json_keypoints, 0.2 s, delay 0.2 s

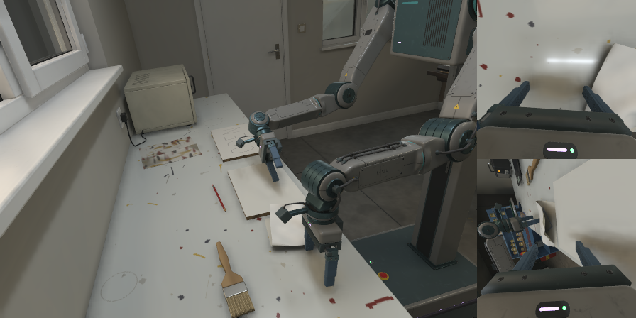R 693 90 78, 0 87 -50, 0 -50 -87, 76. L 715 429 22, 8 7 -99, -7 -99 -8, 108. Camera 949 892 565, -15 -88 -45, -97 22 -11
{"right": {"points": [692.6, -13.8, 138.5, 692.8, 114.1, 120.0, 692.7, 66.0, 36.8]}, "left": {"points": [705.4, 420.4, 141.7, 710.1, 365.6, 17.2, 719.2, 493.3, 27.5]}}

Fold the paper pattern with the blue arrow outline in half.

{"right": {"points": [692.9, -13.7, 138.5, 693.0, 114.3, 120.0, 692.9, 66.1, 36.8]}, "left": {"points": [704.6, 411.4, 140.7, 709.1, 356.4, 16.3, 718.3, 484.1, 26.5]}}
